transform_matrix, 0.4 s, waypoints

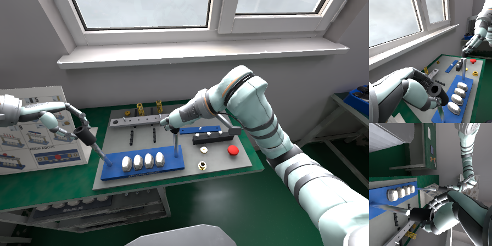R 421 -35 239, 59 16 -79, -26 96 0, 22, tips 12 21 104, 20 57 105, 5 56 105. L 425 218 241, -25 -45 -86, -87 50 0, 20, tips 13 -21 104, 20 -55 106, 5 -52 105. Base. Head -9 41. Camera 149 -12 550, 64 -12 -76, -16 -99 2
right matrix: -0.763 -0.264 0.590 0.421 -0.207 0.965 0.163 -0.035 -0.612 0.002 -0.791 0.239; gripper: 0.022; thumb: 0.012 0.021 0.104; index: 0.020 0.057 0.105; middle: 0.005 0.056 0.105
left matrix: -0.425 -0.869 -0.254 0.425 -0.745 0.495 -0.446 0.218 0.514 0.000 -0.858 0.241; gripper: 0.020; thumb: 0.013 -0.021 0.104; index: 0.020 -0.055 0.106; middle: 0.005 -0.052 0.105
base: 0.000 0.000 0.000
head: -0.161 0.715

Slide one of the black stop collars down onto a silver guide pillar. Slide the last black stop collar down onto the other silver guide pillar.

right gripper: 0.008; thumb: 0.014 0.035 0.101; index: 0.019 0.050 0.103; middle: 0.005 0.051 0.103
left matrix: -0.425 -0.869 -0.254 0.425 -0.745 0.495 -0.446 0.216 0.514 0.000 -0.858 0.240; gripper: 0.004; thumb: 0.017 -0.035 0.100; index: 0.018 -0.043 0.102; middle: 0.005 -0.049 0.103
